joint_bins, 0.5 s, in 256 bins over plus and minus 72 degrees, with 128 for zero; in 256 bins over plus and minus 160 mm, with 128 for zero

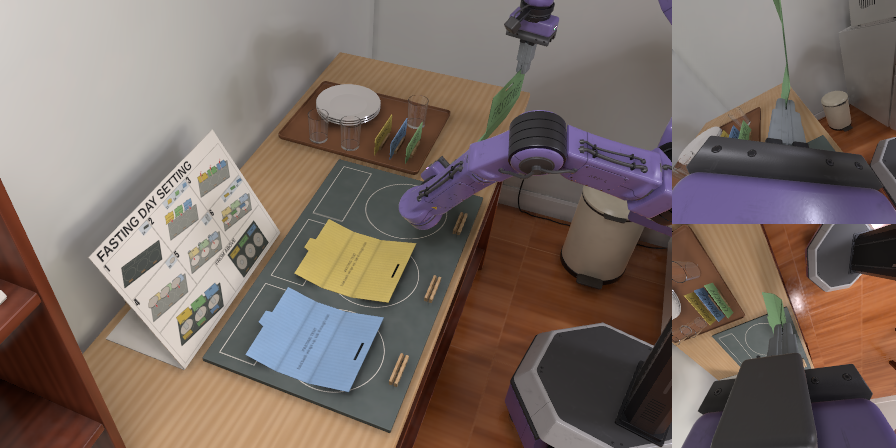R joints 130 12 76 80 91 116 -64, 460 8 347, 0 -1 -100, -100 0 0, 0. L joints 123 32 5 92 88 -99 29, 500 173 166, 1 -100 -4, -82 2 -58, 0. Torso joints 717. Base. Camera 79 1317 1094, 41 -60 -69, -83 -56 0

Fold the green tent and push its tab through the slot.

128 128 128 128 128 128 128 0 130 126 132 118 130 126 70 0 128 128 128 128
